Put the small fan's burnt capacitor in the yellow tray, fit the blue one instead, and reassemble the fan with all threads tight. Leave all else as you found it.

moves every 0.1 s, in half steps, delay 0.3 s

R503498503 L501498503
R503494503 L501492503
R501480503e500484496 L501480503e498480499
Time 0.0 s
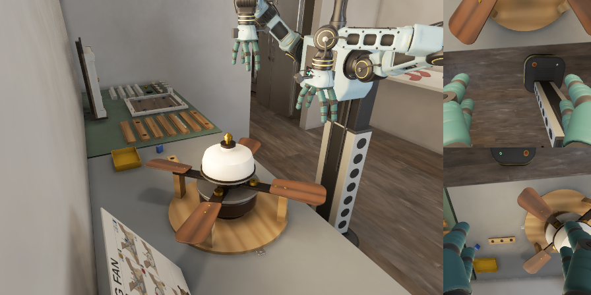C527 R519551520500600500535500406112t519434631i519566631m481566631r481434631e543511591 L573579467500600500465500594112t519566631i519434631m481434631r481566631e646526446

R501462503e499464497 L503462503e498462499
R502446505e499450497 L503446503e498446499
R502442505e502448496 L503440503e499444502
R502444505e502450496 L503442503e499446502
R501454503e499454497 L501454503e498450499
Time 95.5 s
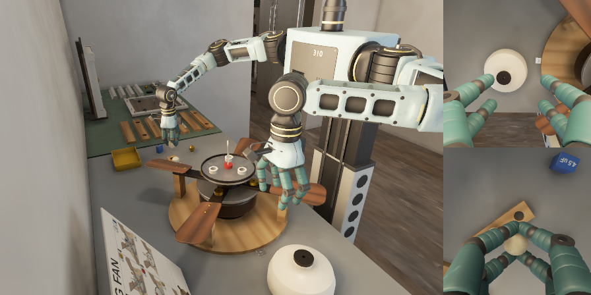C527 R441640532501600500518500598000t520497630i519506631m481504628r481494629e497550572 L529593377500600500457500590055t519536631i519465631m481465631r481536630e603539356

Rt499520487i500468477m500474482r500528481
Rt499518490i500471481m500477486r500524485
hold
hold
R501498498m500477485
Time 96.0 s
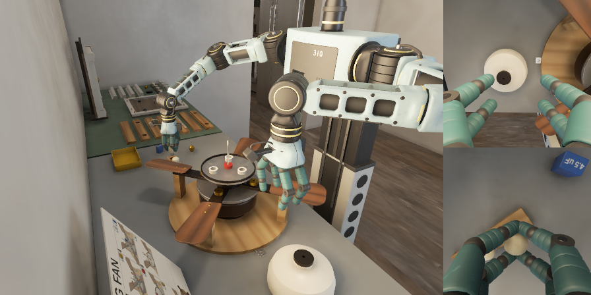C527 R441646533500600500518500598000t520497630i519506631m481504628r481494629e496553571 L530593377500600500457500590055t519536631i519465631m481465631r481536630e603539356

hold
R501498498
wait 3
R504510502
R503522503
R503526503
R502522501
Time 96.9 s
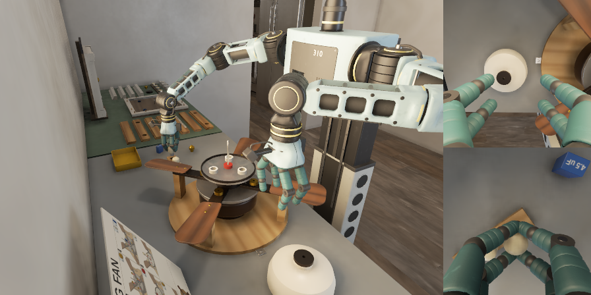C527 R440646532500600500518500598000t520497630i519507631m481504629r481494629e496553570 L529593377500600500457500590055t519536631i519465631m481465631r481536630e603539356

R502520501
R502518501
hold
hold
hold
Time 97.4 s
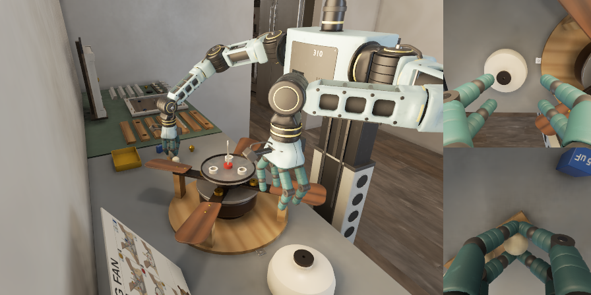C527 R440651533500600500518500598000t520497630i519507631m481504629r481494629e495555568 L529593377500600500457500590055t519536631i519465631m481465631r481536630e603539356

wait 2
Rt499518490i500471481
Rt499511494i500480488m500485491r500517491
R503500499t499496499i500497496m500501499r500501498
Rt499487501i500510500m500512502r500490502
Rt499486501i500512500m500514502r500488502
Rt499487502i500513501m500515503r500488502
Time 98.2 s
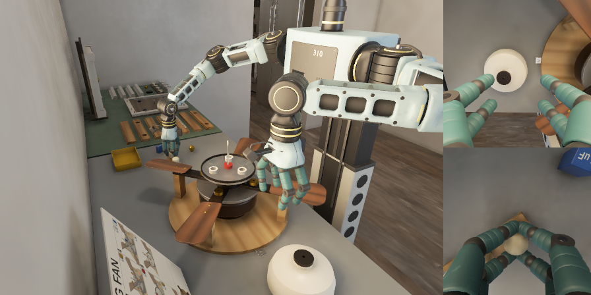C527 R441652533500600500518500598000t520496630i519507631m481505629r481493629e495556568 L529593377500600500457500590055t519536631i519465631m481465631r481536630e603539356

Rt499490502i500507501m500507502r500489502
Rt498493501i500502500m500502500r500492501
Rm500499500
Rt499501499m500497499r500500499
Rt500509497i500490497m500489496r500513496
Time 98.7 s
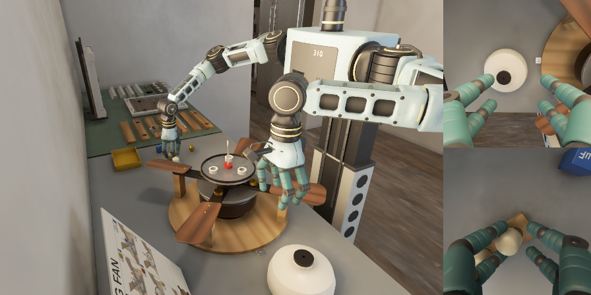C527 R441653533500600500518500598023t520480631i519519631m481519631r481480631e495556568 L529593377500600500457500591055t519536631i519465631m481465631r481536630e603539356

R502500501t500504500i500499500m500499500r500504500
Rt500508498i500488496m500488496r500513496
Rt500498502i500504502m500505502r500497502
R502496501t500498501
R502474501
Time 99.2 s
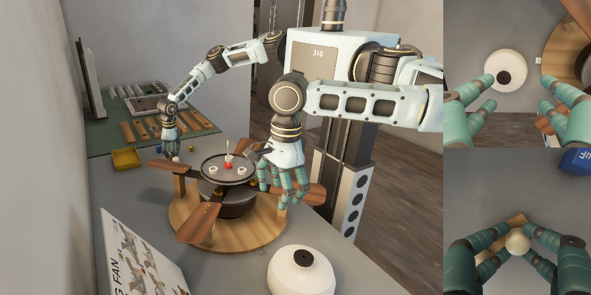C527 R441653533500600500518500598014t518484630i519514630m481513630r481485630e495556568 L530593377500600500457500590055t519536631i519465631m481465631r481536630e603539356

R503444499r500497501
R508414493500504500500
R515398483500512500500
R533400458500532500500
R551410431501552498500
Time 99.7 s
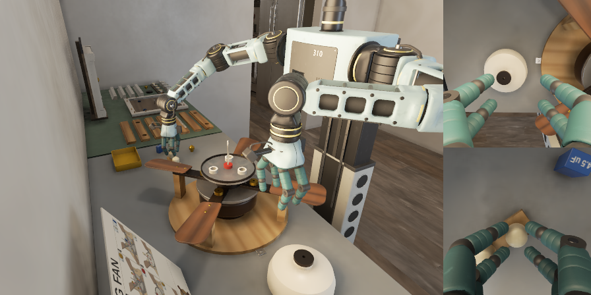C527 R441647533500600500518500598019t518482631i519518631m481517631r481482631e496554570 L529593377500600500457500591055t519536631i519465631m481465631r481536630e603539356

R567420412501564498500
R573426404501570498500
R574430402499572497500e481486478
R574430400499574497500
R574430400499572497500
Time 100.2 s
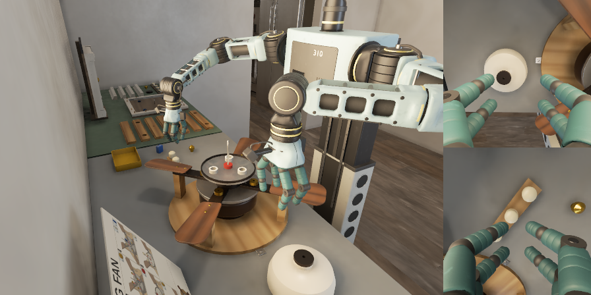C527 R450626519499600500549500587020t518482631i519518631m481518631r481482631e498547575 L530593377500600500457500590055t519536631i519465631m481465631r481536630e603539356

R574430400499572497500
R574430402499572497500
R574430402499572497500
R575430403501572498500e462484430
R576430401500572500500e461478416
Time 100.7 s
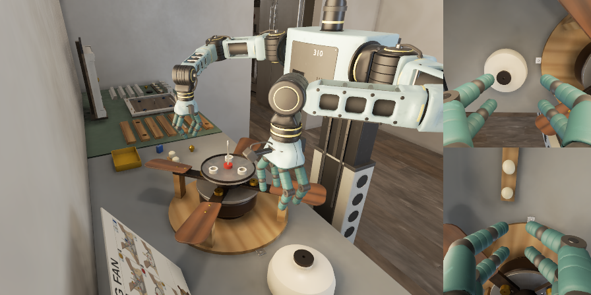C527 R466610497499600500588501547020t518482631i519518631m481518631r481482631e494545569 L530593377500600500457500590055t519536631i519465631m481465631r481536630e603539356

R576432401500572500500
R574432400498572499500
R574430402499572497500
R575432403499574497500
R576448401499574497500
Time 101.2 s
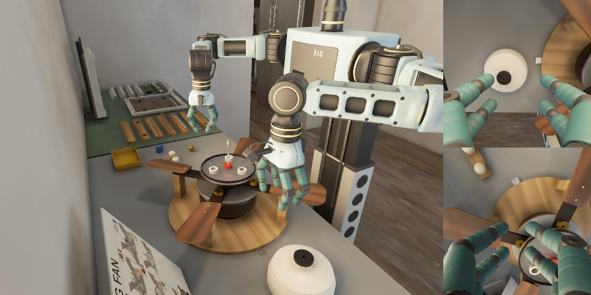C527 R483594474499600501600501491020t518482631i519518631m481518631r481482631e485541553 L530593377500600500457500590055t519536631i519465631m481465631r481536630e603539356

R575472403498572499500
R559524424498556499500
R540572452498538499500
R518598480498520499500
R507600494
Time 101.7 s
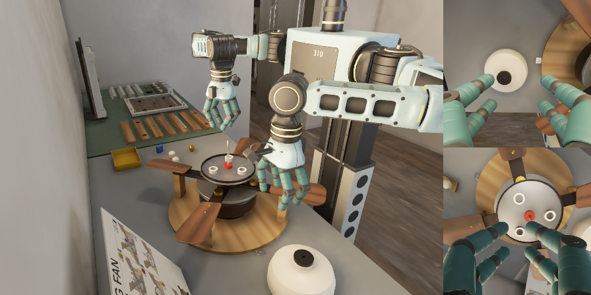C527 R499583451500600501579501439020t518482631i519518631m481518631r481482631e482536527 L530593377500600500457500590055t519536631i519465631m481465631r481536630e603539356

R503594503
R500588504
R501570503
R501552503
R501536503
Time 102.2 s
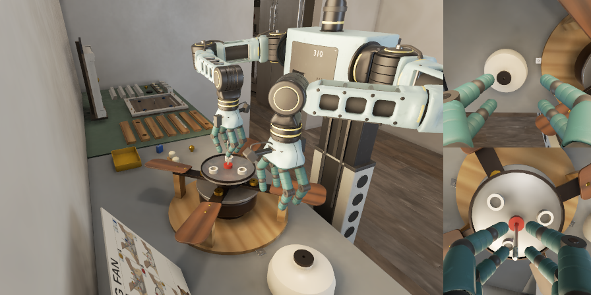C527 R503604447500600501571501429020t518482631i519518631m481518631r481482631e483544520 L530593377500600500457500591055t519536631i519465631m481465631r481536630e603539356

R500528504
R500516504
hold
hold
hold
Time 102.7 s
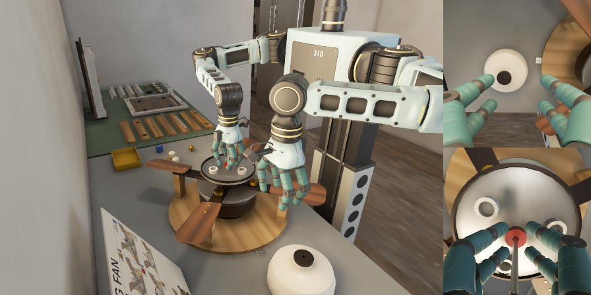C527 R502615447500600501571500429020t518482631i519518631m481518631r481482631e484550520 L530593377500600500457500590055t519536631i519465631m481465631r481536630e603539356

R501500503
hold
R502502505
hold
hold
R500500504
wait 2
Rt500505500i500494500m500495500r500506500
hold
Rt500505500i500494500m500495500
Rt500506500i500494500m500495500r500506500
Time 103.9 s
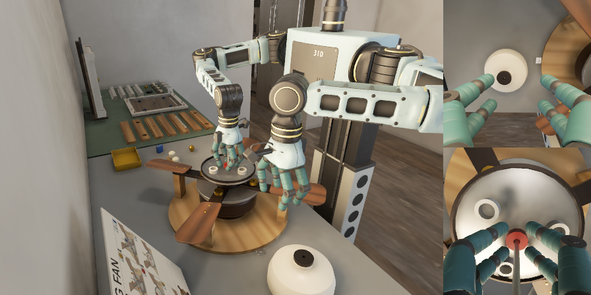C527 R503615447500600501571500429020t518482631i519518631m481518631r481482631e484550520 L530593377500600500457500590055t519536631i519465631m481465631r481536630e603539356

Rt500505500i500494500m500495500r500506500
Rt500506500i500494500m500495500r500506500
Rt500501499i500496499m500499499r500502499
R501500503498492499500t500505497i500492496m500492496r500508496
R501502503498454499500t500510495i500485492m500485493r500515492e499490497
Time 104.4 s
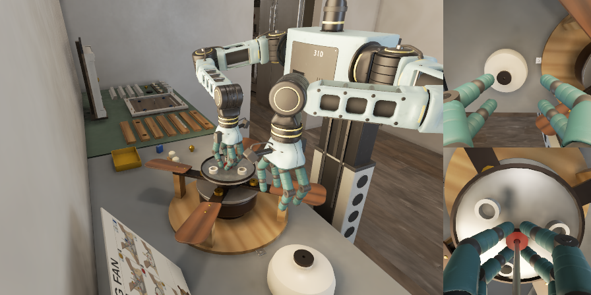C527 R502615447500600501571500429005t518490632i519510632m481511631r481489632e484550520 L530593377500600500457500590055t519536631i519465631m481465631r481536630e603539356

R501500503497410501500t500513493i500481489m500480490r500520489
R501500503499380502500t500511495m500482491
R501500503500372500500t500510495r500516492
R500500504500370500500r500516492
R500498504500368500500
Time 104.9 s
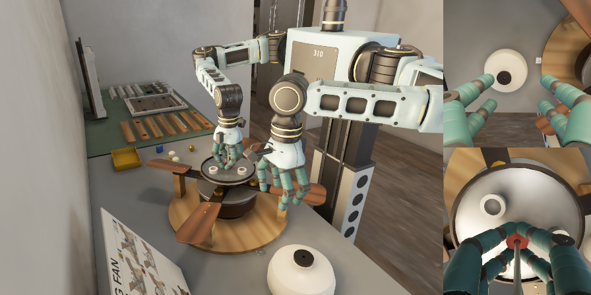C527 R502615447500600500591500459000t519494629i519505630m481506630r481494630e483548520 L530593377500600500457500590055t519536631i519465631m481465631r481536630e603539356

R501498503500368500500
R501500503500368500500
R501500503499368502500
R501498503499368502500
R501498503500368500500t499498501i500500501m500500501r500500501
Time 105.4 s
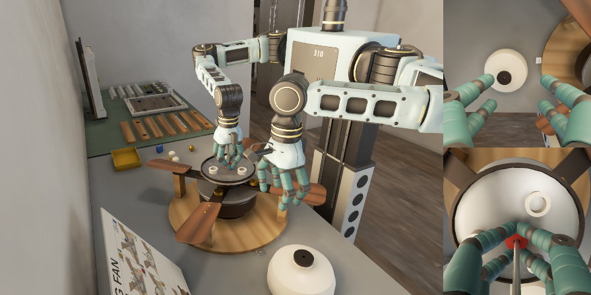C527 R502615447500600500587500549000t519494629i519505630m481506630r481494630e483547520 L530593377500600500457500590055t519536631i519465631m481465631r481536630e603539356

R501498503500368500500t499503499i500493497m500493497r500507497e499484497
R501500503500370500500t499508496i500486493m500486493r500514493
R501500503500370500500t500511495i500482490m500482490r500518490
R501500503500368500500m500483491
R501500503498368499500r500517491
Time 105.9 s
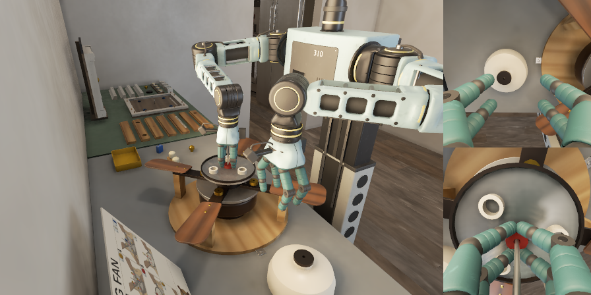C527 R502615447500600500502500600000t519493630i519506631m481507630r481493631e483544519 L530593377500600500457500591055t519536631i519465631m481465631r481536630e603539356

R501500503498368499500
R501498503500368500500
R501498503500368500500
R501498503500368500500t499508496r500515492
R503498503500370500500
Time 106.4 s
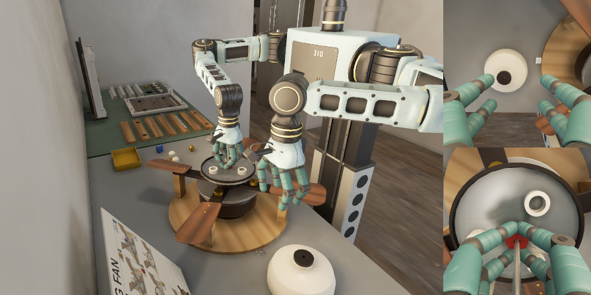C527 R502615447500600500410500543000t520496629i519504630m481503629r481497629e483542519 L530593377500600500457500591055t519536631i519465631m481465631r481536630e603539356

R503498503500370500500
R503498503500368500500e501486494
R503498503500368500500
R503498503500368500500
R503498503500376500500
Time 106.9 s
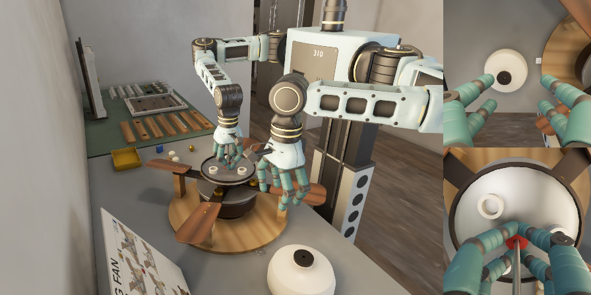C527 R502615447500600500412500453000t520496629i519504630m481503629r481497629e483541519 L530593377500600500457500590055t519536631i519465631m481465631r481536630e603539356

R503498503500414500500
hold
hold
hold
hold
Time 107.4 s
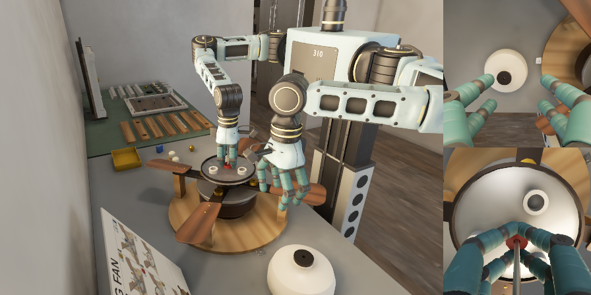C527 R502615447500600500491500400000t520496629i519504630m481503629r481497629e483539518 L530593377500600500457500590055t519536631i519465631m481465631r481536630e603539356

R503498503500500500500t499506497i500486493m500488493r500512493
Rt499499500i500496497m500497498r500503498
Rt499491502i500507501m500508501r500492501
R503498503500510500500t499489502i500511501m500512502r500488502
R503498503500548500500t499489502i500511502m500512502r500487502
R501500503500592500500i500510502m500511502r500488502
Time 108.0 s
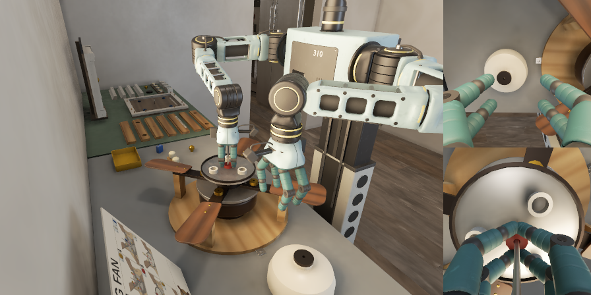C527 R502615447500600500494500400000t519494629i519506630m481505630r481495629e483539518 L530593377500600500457500590055t519536631i519465631m481465631r481536630e603539356

R501500503500620500500t500498500i500504500m500505500r500492501
R498500504500630500500i500501500m500501500r500499500
R500500504500630500500t500501500i500499500m500498500r500502500
R501500503499630502500i500499500m500498500
R501500503499630502500i500499500
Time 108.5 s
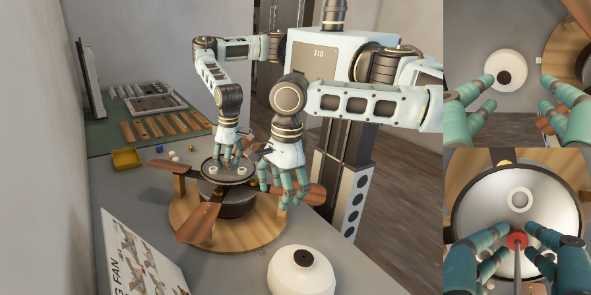C527 R503615447500600500441500419017t519484631i519517631m481518631r481481631e483540518 L530593377500600500457500590055t519536631i519465631m481465631r481536630e603539356

R501500503500632500500e500502500
R501500503498632499500
R501500503500632500500
R501500503500630500500
R501500503500630500500
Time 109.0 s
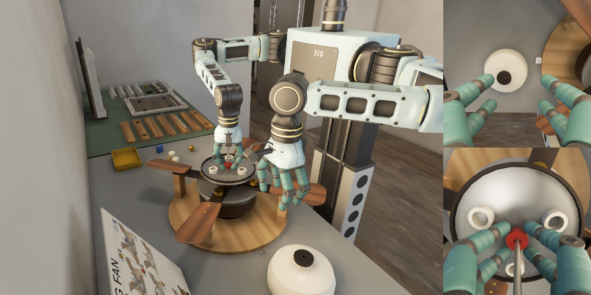C527 R502615447500600500401500510016t519484631i519516631m481516631r481484631e483542519 L530593377500600500457500591055t519536631i519465631m481465631r481536630e603539356

R501500503500632500500
R501500503500632500500
R501500503500632500500
R501500503500630500500
R501500503500630500500e501504498
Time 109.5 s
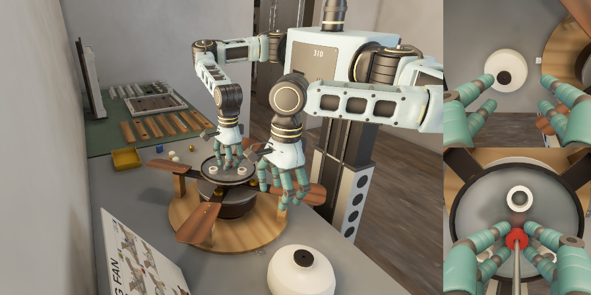C527 R502615447500600500459500591015t519484631i519516631m481516631r481484631e483543519 L530593377500600500457500590055t519536631i519465631m481465631r481536630e603539356

R501500503500630500500
R501500503500632500500
R501500503500632500500
R501500503500632500500
R501500503500632500500
